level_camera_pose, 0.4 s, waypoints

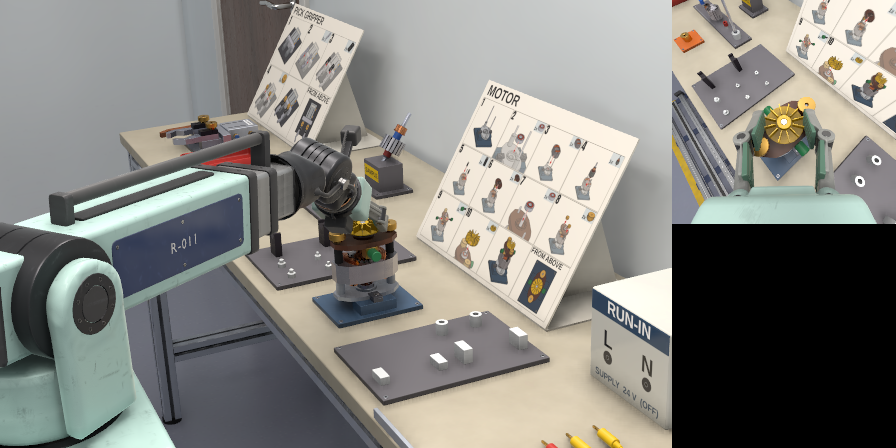R 4 595 1570, 24 61 75, 95 -1 -30, 49. Base. Camera 729, -2 36 93, 100 6 0
R501649643524561575595499470049 B500500500

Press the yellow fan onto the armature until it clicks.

R501649643524560576595499470071
